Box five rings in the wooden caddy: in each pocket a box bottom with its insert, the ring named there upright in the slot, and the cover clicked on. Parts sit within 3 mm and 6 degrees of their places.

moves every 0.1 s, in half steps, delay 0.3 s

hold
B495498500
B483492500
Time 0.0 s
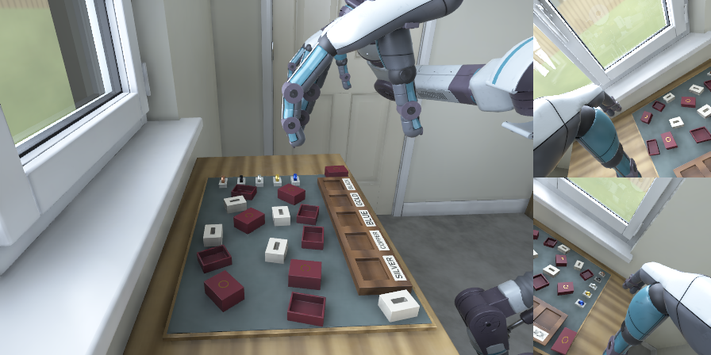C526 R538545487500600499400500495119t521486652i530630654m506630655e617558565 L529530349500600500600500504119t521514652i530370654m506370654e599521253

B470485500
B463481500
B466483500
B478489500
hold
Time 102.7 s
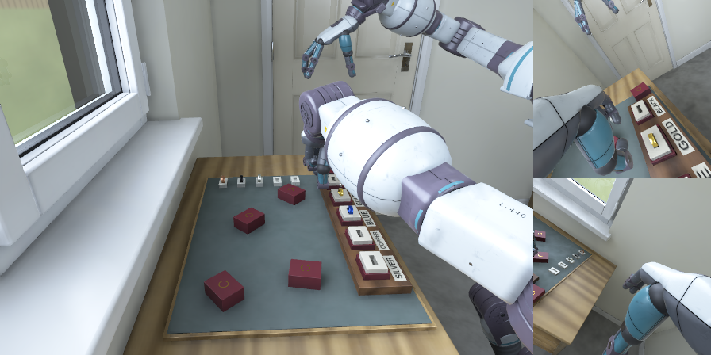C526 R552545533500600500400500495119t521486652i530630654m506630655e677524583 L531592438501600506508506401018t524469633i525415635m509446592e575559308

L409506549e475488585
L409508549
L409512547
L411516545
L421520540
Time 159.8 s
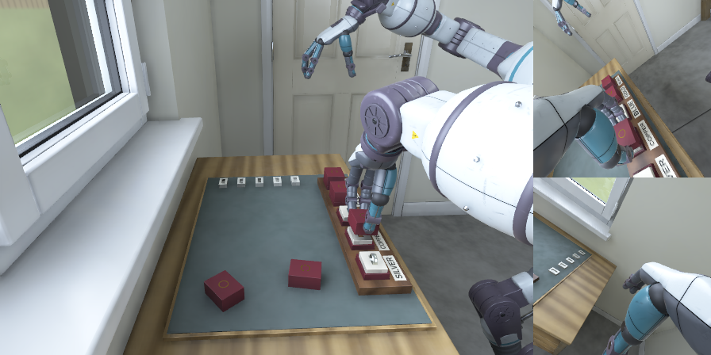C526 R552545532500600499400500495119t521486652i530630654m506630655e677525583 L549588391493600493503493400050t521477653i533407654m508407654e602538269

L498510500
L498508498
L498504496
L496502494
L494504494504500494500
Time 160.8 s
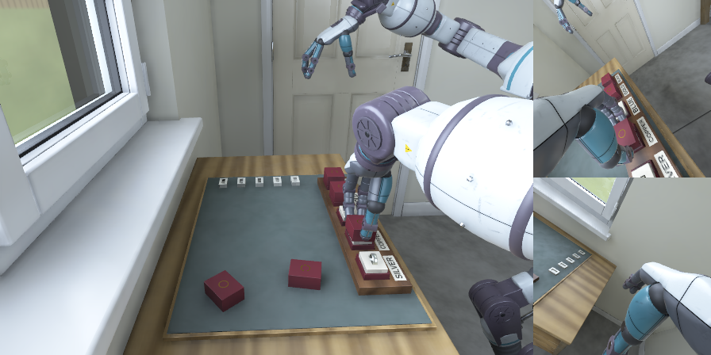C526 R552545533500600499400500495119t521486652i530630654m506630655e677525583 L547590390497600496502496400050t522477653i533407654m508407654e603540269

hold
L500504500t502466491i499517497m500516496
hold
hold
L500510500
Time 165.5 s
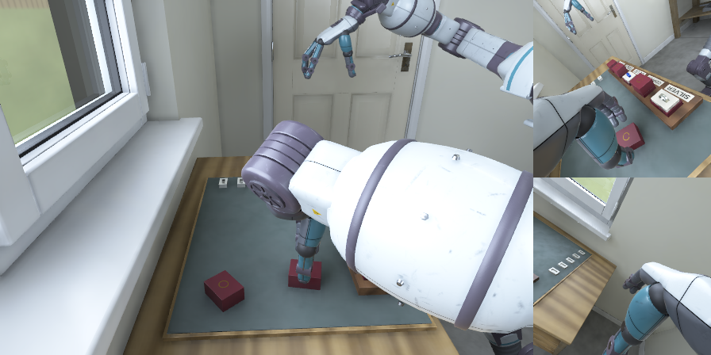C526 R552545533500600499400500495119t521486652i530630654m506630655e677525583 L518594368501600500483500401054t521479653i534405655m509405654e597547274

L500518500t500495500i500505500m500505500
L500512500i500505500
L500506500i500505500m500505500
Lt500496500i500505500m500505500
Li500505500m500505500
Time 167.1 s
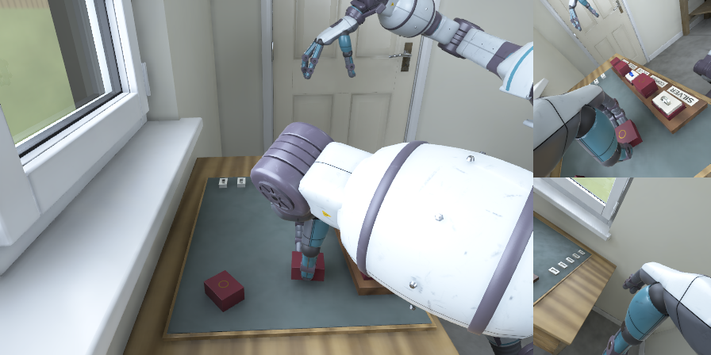C526 R552545533500600499400500495119t521486652i530630654m506630655e677525583 L520593368500600501493501400038t522472653i533414655m509414654e599547272

L542480503504436504500e565472452
L540482505502436506500
L540486503502436506500
L542490505502438506500
L542492505502438506500
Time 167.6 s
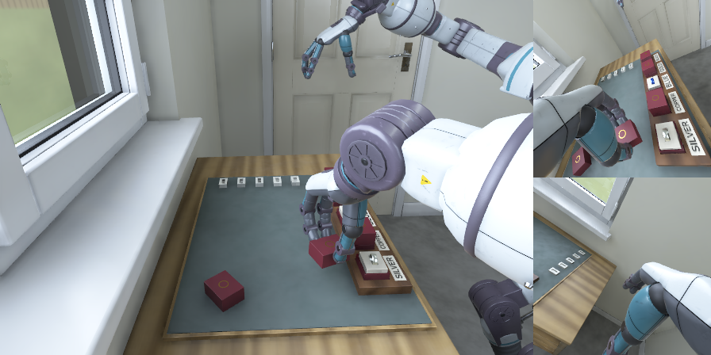C526 R552545533500600499400500495119t521486652i530630654m506630655e677525583 L529586368498600501545502411038t522472653i533413655m509414654e614539260

L540492505500438504500e512486494
L540494505500436504500e498486502
L540496507498436504500e480488513
L540500507496438504500e465490523
L534500505496444504500e459488527
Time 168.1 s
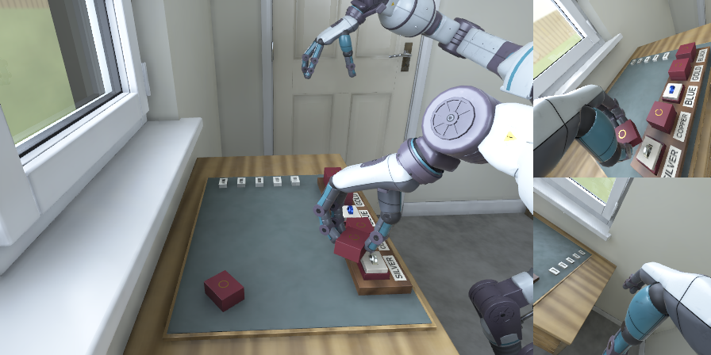C526 R552545532500600499400500495119t521486652i530630654m506630655e677525583 L539584369493600499585506448038t522472653i533413655m509414654e622535255

L528506505496452502500e455492529
L520512503496466500500e463500523
L512518504496480500500e473504517
L504520500498490500500e484504512
L502516500498496498500
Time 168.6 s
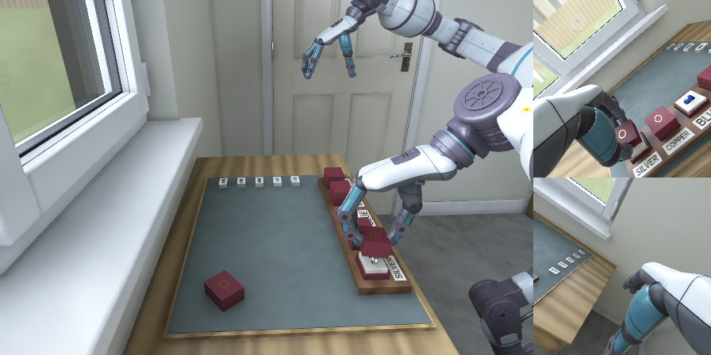C526 R552545533500600499400500495119t521486652i530630654m506630655e677525583 L548584370491599495599509494038t522472653i533413655m509414654e616533259

hold
hold
L500500500
hold
L500502500
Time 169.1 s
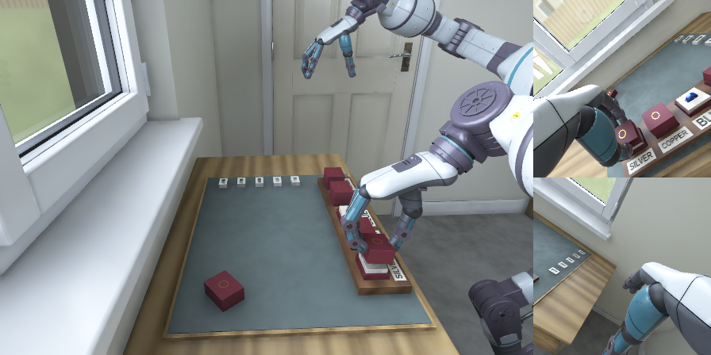C526 R552545533500600499400500495119t521486652i530630654m506630655e677525583 L549588370492599493600508500038t522472653i533413655m509414654e612534262

L502506500502502502500
L502512502t502467490i498517495
L502512502
L500510502
L498504498
L496502494502500500500
L494504492506500496500
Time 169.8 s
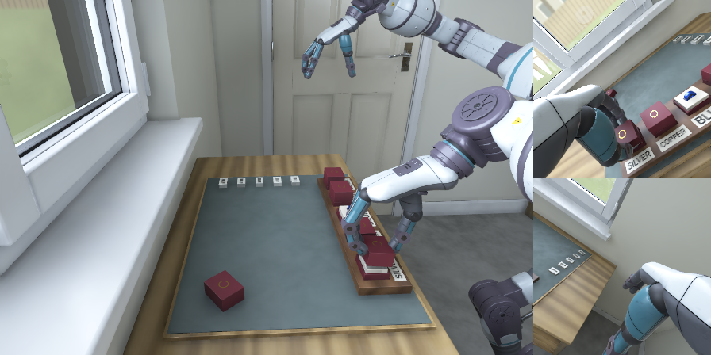C526 R552545532500600499400500495119t521486652i530630654m506630655e677525583 L549589370491599494600509500038t521472653i533414655m508414654e612535261

L494508492510500490500
L494510496510500488500
L496510498510500490500
L498508500
L500506498
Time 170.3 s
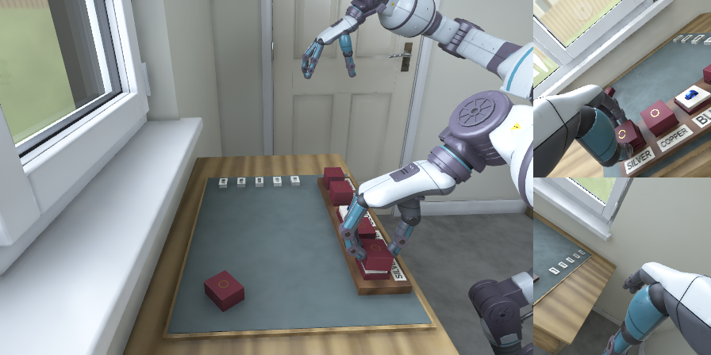C526 R552545533500600499400500495119t521486652i530630654m506630655e677525583 L548591369494600497600506500038t521472653i533414655m508414654e614536260

hold
hold
L500510500
L500516500
L500520500
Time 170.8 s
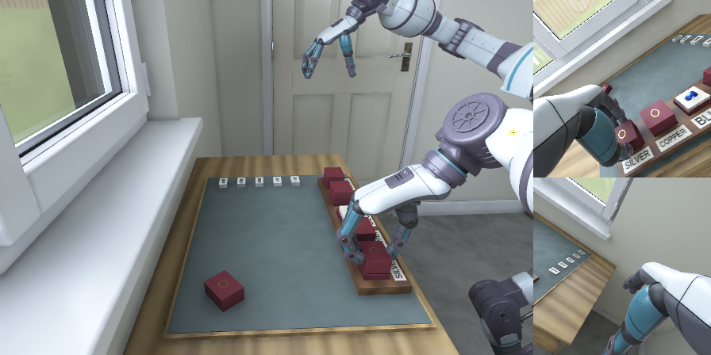C526 R552545533500600499400500495119t521486652i530630654m506630655e677525583 L548592369499600501600501500038t521472653i533414655m508414654e616537259

L500524500
L500526500
hold
L500518498
L500512498e500496502
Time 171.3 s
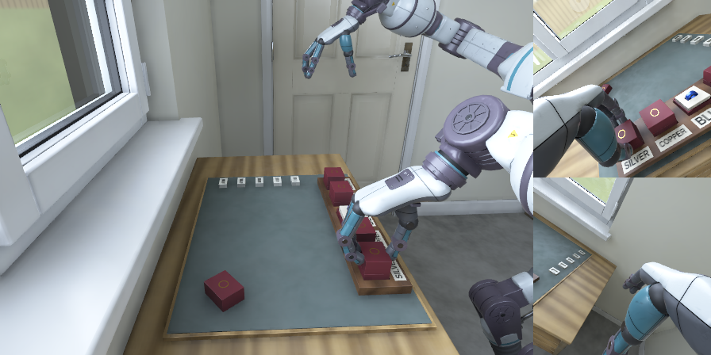C526 R552545533500600499400500495119t521486652i530630654m506630655e677525583 L548593369498600501600502500038t521471653i533414655m508414654e616538259

L500506500
L500502500
hold
hold
L500502500500502500500t503475494i499513497m500512496
Lt501491499i500504499m500504499
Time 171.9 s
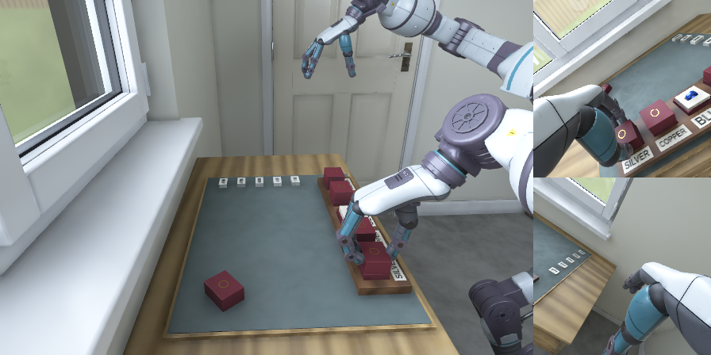C526 R552545533500600499400500495119t521486652i530630654m506630655e677525583 L548592369499600501600501500038t521472653i533414655m508414654e616537259

Lt500501500i500499500m500499500
hold
Li500499500m500499500
Lt500500499
Lt500502500i500497500m500497500
L500498500t500505500i500495500m500495500
L500484500i500495500m500495500
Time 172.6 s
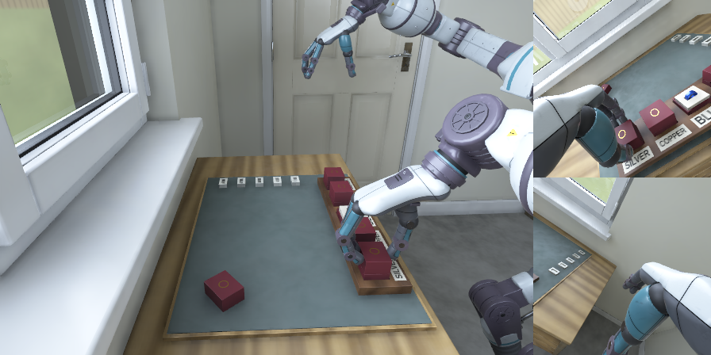C526 R552545533500600499400500495119t521486652i530630654m506630655e677525583 L548592369499600501600501499042t521474653i533411655m509411655e616537259

L494470498500496500500t500502500i500498500m500497500
L470466495500490500500
L442470492500482500500t500501501i500499500m500499500e471480523
L412480487500472498500m500498500e455480535
L393490483498466498500t500501500e445490542
L385498482498464500500e441498548
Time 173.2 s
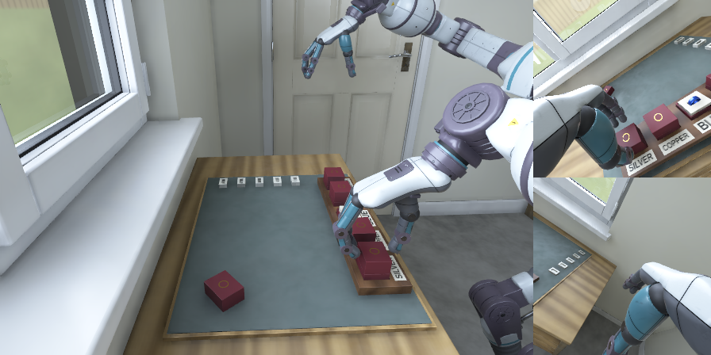C526 R552545532500600499400500495119t521486652i530630654m506630655e677525583 L546588368499600501600501502051t521478653i533407655m509406655e615535259

L385502482498464500500e443500548
L385504482500464502500e444496554
L387508482498464502500e444502556
L387514482498464502500e444504560
L389520481498466500500e444506564
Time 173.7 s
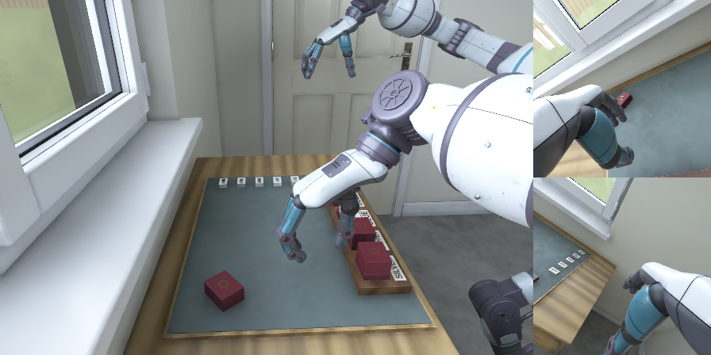C526 R552545533500600500400500495119t521486652i530630654m506630655e677525583 L520585365501600501596499530054t521479653i533405655m509404655e602533270

L401524483498470502500e452510558
L420528487498474502500e460514551
L444526492498482502500e471512539
L464524495500488502500
L482522497
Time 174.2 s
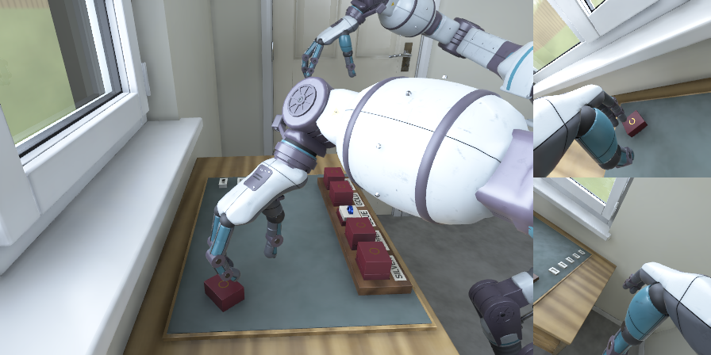C526 R552545533500600500400500495119t521486652i530630654m506630655e677525583 L493589360502600501583498556054t521479653i533405655m509404655e588533285

L492516498
L498506500498500502500
L500502500
hold
hold
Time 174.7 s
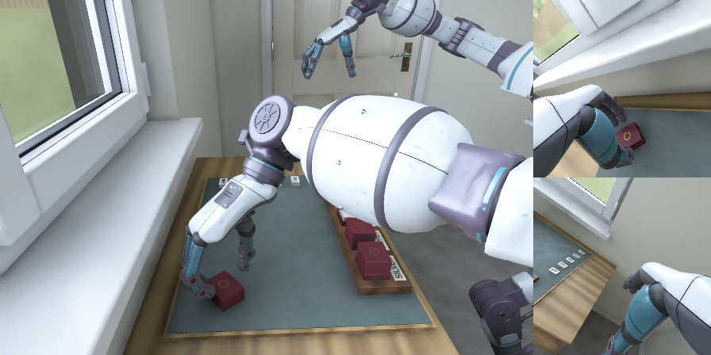C526 R552545533500600499400500495119t521486652i530630654m506630655e677524583 L484594359501600501577498564054t521479653i533405655m509404655e584536291

L500508500500500502500
L498516500500498502500
L498522500
L500524500t500498500i500502500m500502500
L500522500t500495500i500505500m500505500
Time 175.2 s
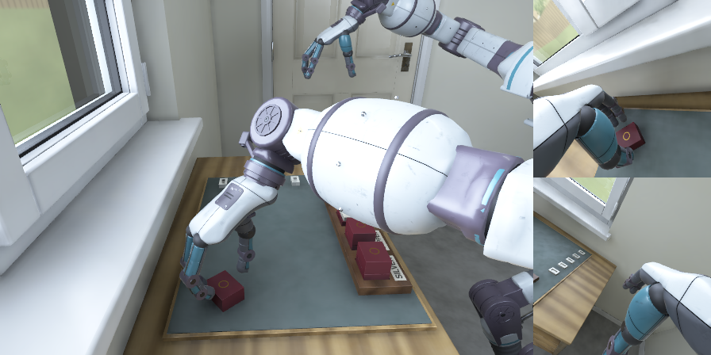C526 R552545533500600499400500495119t521486652i530630654m506630655e677524583 L484595359500600500577500564054t521479653i533405655m509404655e583537291

L500516500i500505500m500505500
Lt500496500i500505500m500505500
Lt500496500i500506500m500505500
Lm500505500
Lt500501500i500501500m500506500
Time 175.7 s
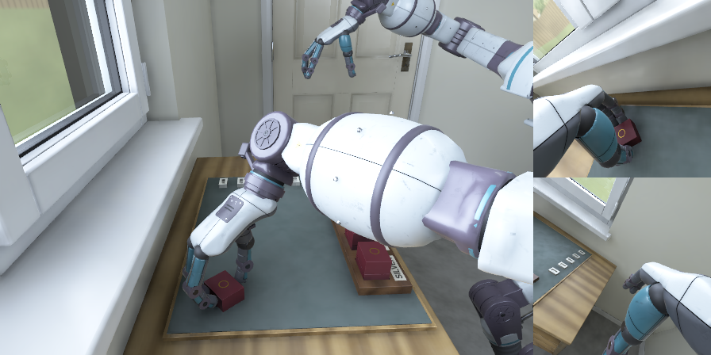C526 R552545533500600499400500495119t521486652i530630654m506630655e677524583 L483600359500600501576500565045t521475653i533410655m509409655e583540291

Lt501494499i500503499m500503499
Lt502480496i499509498m500508497
L500498500t503467491i499515496m500512495
L502486500t503466490i498516495m500514494
L506470504500502500500t503466490i498518495m499516494e502478498
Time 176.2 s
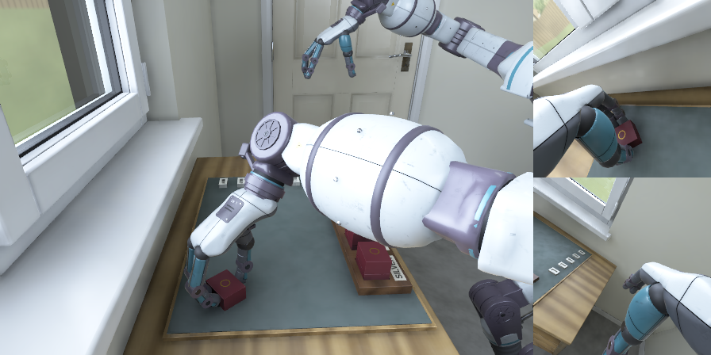C526 R552545533500600499400500495119t521486652i530630654m506630655e677524583 L483600359500600500576500565041t521475653i533414655m509414655e583540291

L521454517500506500500
L539448533498512500500
L560454550496518500500
L574460562496522500500e510478488
L582470567496524500500e506478494
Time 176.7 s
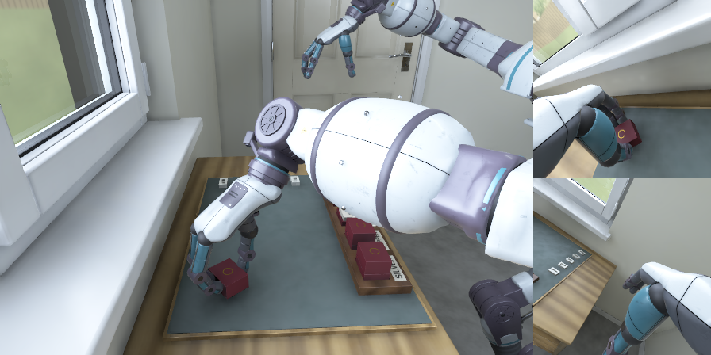C526 R552545532500600499400500495119t521486652i530630654m506630655e677524583 L486594361500600500578500563038t521472653i533414654m509414654e584536291

L582476569496524500500e504482496
L584480571498526500500e502484500
L586486571498526500500e500486502
L586488569498526500500e496488508
L586492571496526500500e492494510
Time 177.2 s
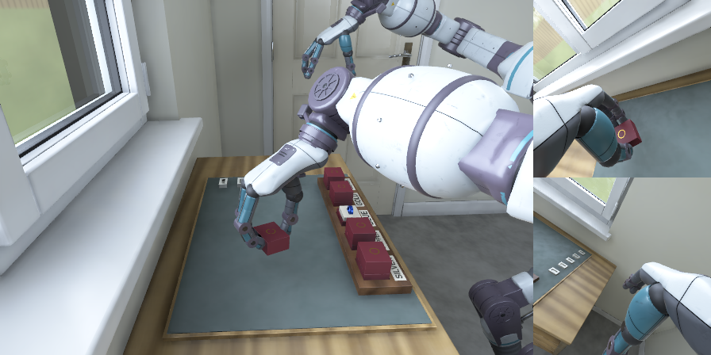C526 R552545533500600499400500495119t521486652i530630654m506630655e677525583 L505585377497600496589504546038t521472653i533414654m509414654e586531288

L584492571496526500500e489490518
L586496573496526500500e485490524
L586500571498524500500e483492529
L584504569498524502500e481498531
L574508564498522502500e481496529
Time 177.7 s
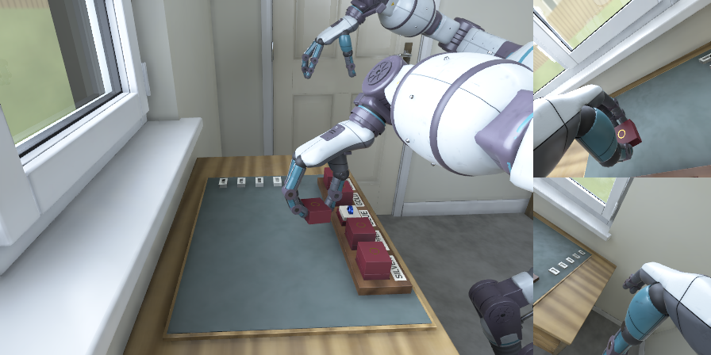C526 R552545533500600499400500495119t521486652i530630654m506630655e677524583 L527582394494600494597507525038t521472653i533414654m509414654e584528291

L564512552498520500500
L543518535500514498500
L523522519
L508522508500502500500
L502516502
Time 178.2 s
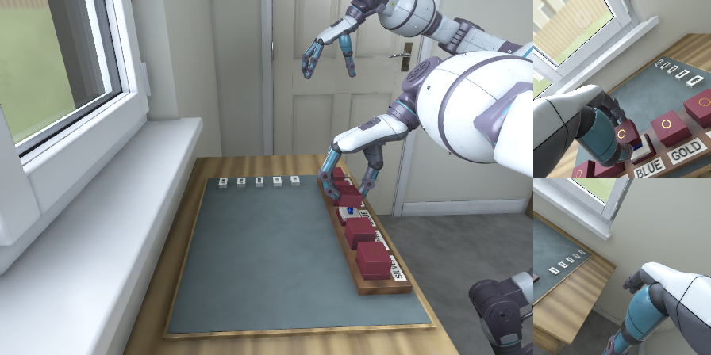C526 R552545533500600499400500495119t521486652i530630654m506630655e677525583 L546584409491599493599509505038t521472653i533414654m509414654e580527298

hold
hold
hold
L502506500502502498500
L502510500
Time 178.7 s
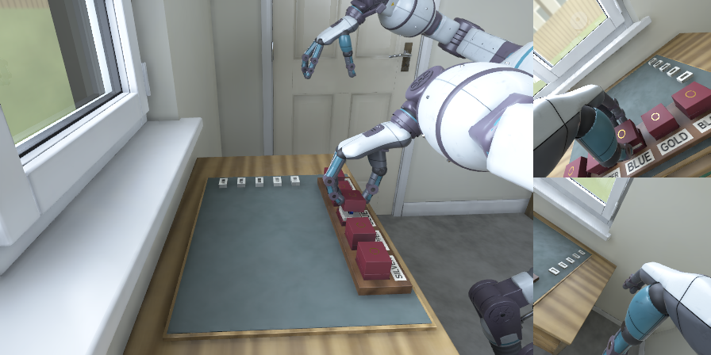C526 R552545533500600499400500495119t521486652i530630654m506630655e677525583 L548588411491599493599509504038t521472653i533414654m509414654e579530300

L502512498
L500508498500502500500
L498506496
L496502494500500498500
L494504494506500494500
L492508494510500490500e511510482
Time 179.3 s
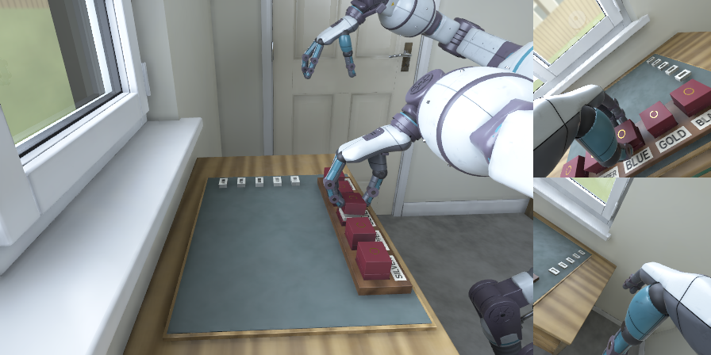C526 R552545533500600499400500495119t521486652i530630654m506630655e677525583 L548590411492599494600508502038t521472653i533414654m509414654e579531299

L494510494510500488500e513508476
L496508496510500490500
L500506500
L500508500
hold
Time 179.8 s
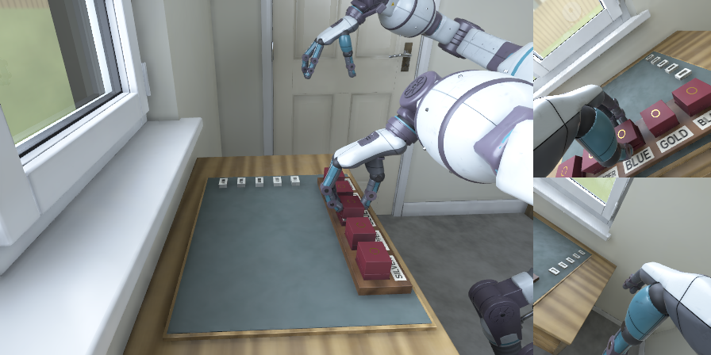C526 R552545532500600499400500495119t521486652i530630654m506630655e677525583 L547592410498600499600502502038t521472653i533414654m509414654e581533295

L500502500
hold
Lt502466490
L500504500
L500508500
L500514500
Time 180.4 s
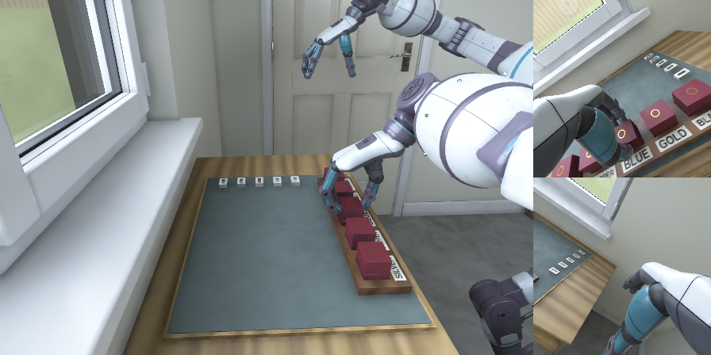C526 R552545533500600499400500495119t521486652i530630654m506630655e677524583 L547593410500600501600500502038t521472653i533414654m509414654e582534294

L500520500
L500524500
L500524500
hold
L500516500
